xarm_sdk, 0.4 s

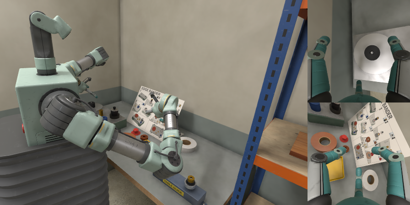R 538 41 1042, 25 78 -57, 95 -30 0, 72, tips 0 -44 147, 38 22 147, -38 22 147. L 301 682 977, 51 38 -77, 60 -80 0, 142, tips 0 83 146, 71 -41 146, -91 -51 134. Base. Camera 0 -767 1486, 50 79 -36, 85 -52 5
right.set_servo_cartesian([537.7, 40.9, 1041.9, 179.8, -55.0, 72.4])
right.set_gripper_position(430)
right.move_thumb(0.0, -43.7, 146.5)
right.move_index(37.9, 22.0, 146.9)
right.move_middle(-38.2, 22.2, 146.9)
left.set_servo_cartesian([301.0, 682.1, 977.1, -179.8, -39.8, 36.6])
left.set_gripper_position(850)
left.move_thumb(0.0, 82.6, 146.3)
left.move_index(71.2, -40.9, 146.4)
left.move_middle(-90.7, -51.3, 133.8)
base.move(0.0, 0.0, 0.0)

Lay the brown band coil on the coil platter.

right.set_servo_cartesian([537.7, 38.8, 1041.9, 179.9, -55.1, 72.3])
right.set_gripper_position(429)
right.move_thumb(0.0, -43.8, 145.8)
right.move_index(37.9, 22.0, 147.0)
right.move_middle(-38.1, 22.3, 147.0)
left.set_servo_cartesian([302.8, 677.5, 1036.7, -180.0, -41.8, 36.6])
left.move_thumb(0.0, 82.9, 146.5)
left.move_index(71.1, -40.8, 146.5)
left.move_middle(-71.7, -41.3, 145.8)
base.move(0.0, -0.1, 0.0)
